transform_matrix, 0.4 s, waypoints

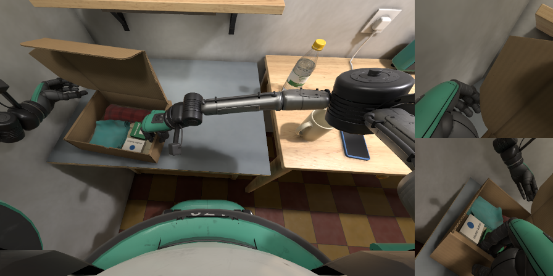R 373 174 63, 3 18 -98, 16 97 18, 4, tips 17 33 124, 25 52 125, 5 52 124, -12 53 121, -27 54 109. L 535 453 138, 65 -63 -42, -70 -72 -1, 51, tips 15 -14 124, 21 -80 126, 4 -80 126, -12 -80 121, -27 -82 110. Base. Head 0 55. Camera 127 0 546, 46 0 -89, 0 -100 0
right matrix: -0.987 0.160 0.031 0.373 0.163 0.970 0.180 0.174 -0.001 0.182 -0.983 0.063; gripper: 0.004; thumb: 0.017 0.033 0.124; index: 0.025 0.052 0.125; middle: 0.005 0.052 0.124; ring: -0.012 0.053 0.121; little: -0.027 0.054 0.109
left matrix: 0.299 -0.699 0.650 0.535 -0.301 -0.715 -0.631 0.453 0.906 -0.007 -0.424 0.138; gripper: 0.051; thumb: 0.015 -0.014 0.124; index: 0.021 -0.080 0.126; middle: 0.004 -0.080 0.126; ring: -0.012 -0.080 0.121; little: -0.027 -0.082 0.110
base: 0.000 0.000 0.000
head: 0.001 0.959

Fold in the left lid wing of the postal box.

right matrix: -0.986 0.166 0.028 0.372 0.168 0.970 0.177 0.174 0.002 0.179 -0.984 0.054; gripper: 0.000; thumb: 0.018 0.064 0.111; index: 0.020 0.037 0.118; middle: 0.005 0.046 0.121; ring: -0.012 0.049 0.120; little: -0.026 0.051 0.109
left matrix: 0.290 -0.711 0.640 0.527 -0.308 -0.703 -0.641 0.452 0.906 -0.011 -0.423 0.142; gripper: 0.048; thumb: 0.015 -0.015 0.124; index: 0.021 -0.075 0.125; middle: 0.004 -0.079 0.126; ring: -0.012 -0.081 0.121
